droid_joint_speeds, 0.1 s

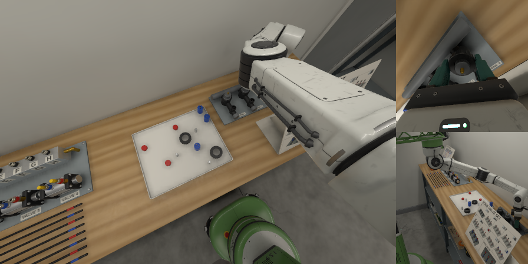R joints 10 67 90 50 -71 -75 158, 785 -386 70, 0 0 -100, -63 -77 0, 58. Torso joints 594. Base. Head -28 68. Camera 493 168 629, 33 -18 -93, -47 -88 0

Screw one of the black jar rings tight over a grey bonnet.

[0.00, 0.00, 0.00, 0.00, 0.00, 0.00, 0.03, 0.27, 0.000, 0.000, 0.000, 0.00, 0.00, 0.00]
